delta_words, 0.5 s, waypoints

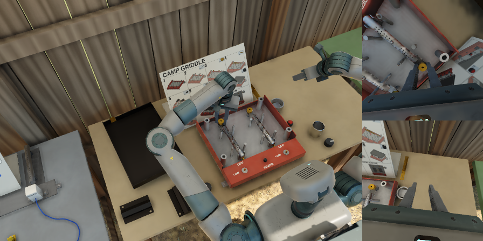R 480 1048 961, -21 82 53, 93 0 37, 39. L 124 1167 815, -1 100 1, -96 -1 27, 26. Base. Camera 1239, -4 82 58, 100 5 0

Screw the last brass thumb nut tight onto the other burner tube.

R right 0 tipaway 0 L right 1 up 6 ccw 9 open 6 B500500500
